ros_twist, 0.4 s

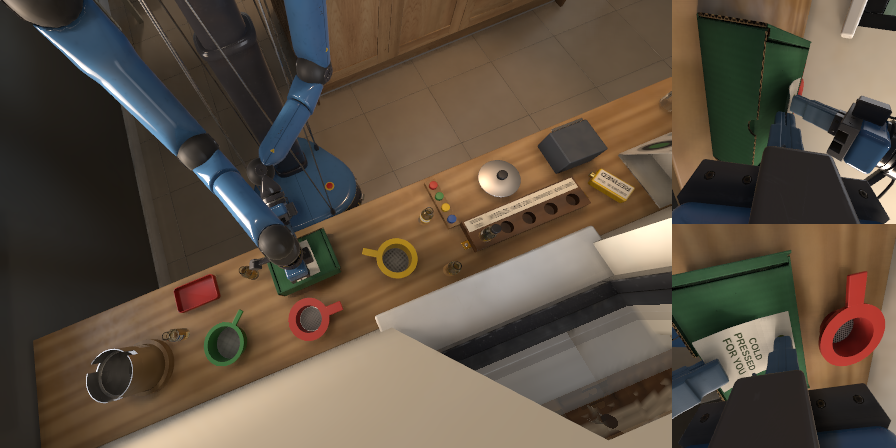R 575 -45 891, 17 1 -99, 99 1 17, 0. L 494 -44 899, 91 2 -42, 42 1 91, 0. Base. Camera 748 75 1741, -30 2 -95, 37 92 -10

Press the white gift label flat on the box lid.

right_twist: {linear: {x: 0.001, y: 0.001, z: -0.001}, angular: {x: 0.00, y: 0.00, z: 0.00}}
right_gripper: {position: 0.000}
left_twist: {linear: {x: -0.001, y: -0.001, z: 0.000}, angular: {x: 0.00, y: 0.00, z: 0.00}}
left_gripper: {position: 0.000}
cmd_vel: {linear: {x: 0.000, y: 0.000}, angular: {z: 0.000}}
